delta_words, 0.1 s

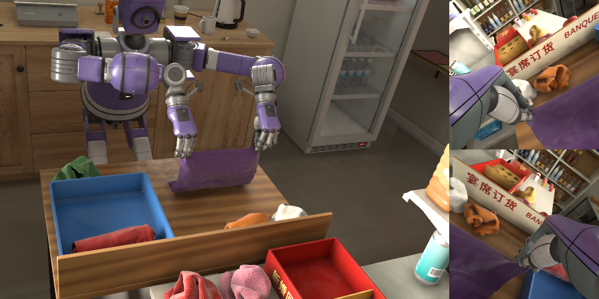R 1 729 1151, 5 100 2, 38 0 -92, 0, tips 13 46 125, 23 49 125, 2 50 128, -13 47 122. L 223 729 1243, -6 100 -2, -38 0 92, 0, tips 15 -40 125, 21 -51 126, 4 -47 125, -13 -47 122. Base. Camera 927, 8 52 85, 99 -16 0

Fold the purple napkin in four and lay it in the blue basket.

R right 7 down 14 near 19 tipaway 0 open 1t504519493i497488495m502491495r500500500 L right 8 down 14 near 18 tipaway 0t502479492i499512495m500504498r500499500 B500500500
